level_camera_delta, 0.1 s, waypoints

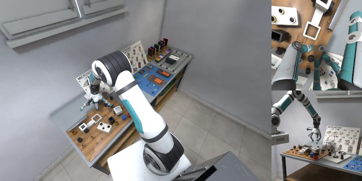R -317 770 519, -17 98 -7, -33 1 94, 39, tips 0 -29 145, 112 -36 130, 16 22 146, -16 22 146, -109 -36 133. Base. Camera 904, 0 75 66, 100 0 0

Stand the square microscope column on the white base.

R473508485500486502503t500499500i501499499m501501501r498502501l497499497 B500500500
